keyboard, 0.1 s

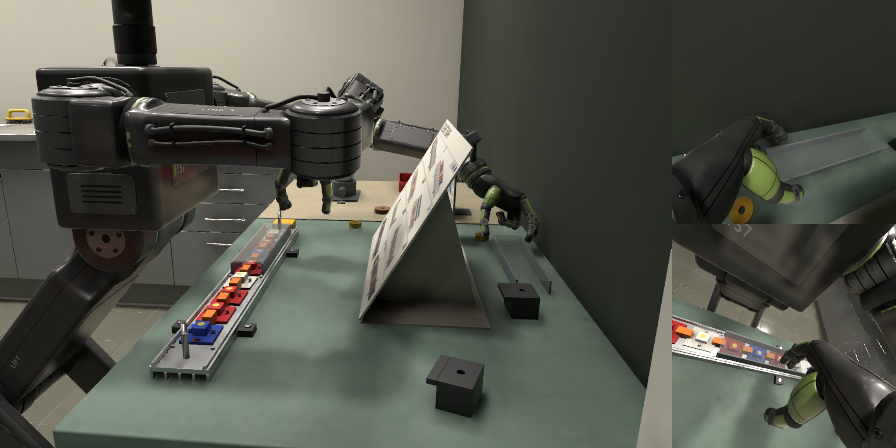R -58 244 980, 0 100 -1, -89 1 45, 71, tips 15 4 124, 24 90 126, 7 90 125, -10 40 66, -21 39 59. L 352 327 1070, -13 75 -65, -99 -6 12, 72, tips 15 -4 124, 23 -90 126, 6 -90 125, -10 -40 66, -22 -39 60. Base. Camera 368, 0 28 96, 100 0 0

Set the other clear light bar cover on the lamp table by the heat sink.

R> x1 L> f3
